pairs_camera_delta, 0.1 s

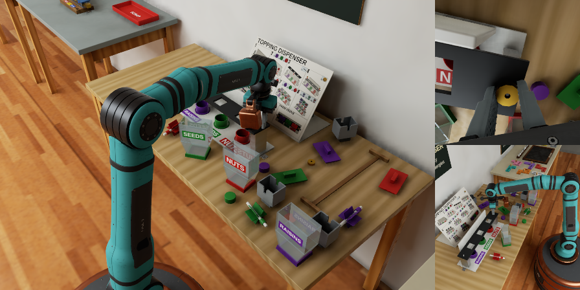R 152 -78 1432, 4 77 64, 90 26 -36, 25. Base. Camera 1000, -4 -77 -64

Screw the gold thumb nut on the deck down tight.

position x=+0 y=+0 z=+0 rotation rx=-0.1 ry=+0.0 rz=+0.0 grip=+11 | base forward=+0 left=+0 turn_left=+0.0
